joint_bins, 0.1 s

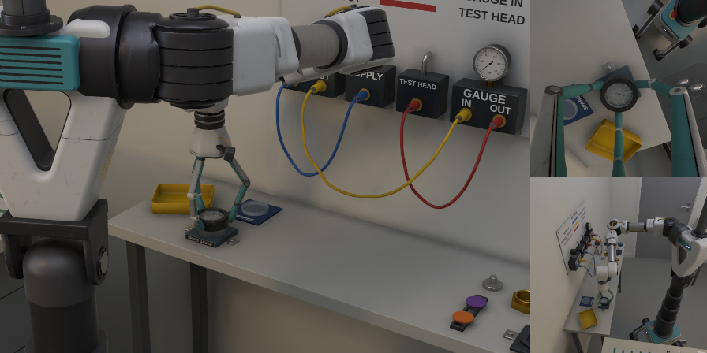R joints 84 37 -111 108 76 -68 -24, 528 -123 42, 0 0 -100, -15 99 0, 63, tips 0 -37 198, 33 19 199, -33 19 199. Torso joints 483. Base. Camera -1067 -453 841, 91 13 -40, 14 -99 0

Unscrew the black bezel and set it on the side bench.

130 127 125 128 129 129 90 71 128 128 128 128 128 128 128 128 128 128 128 128 128
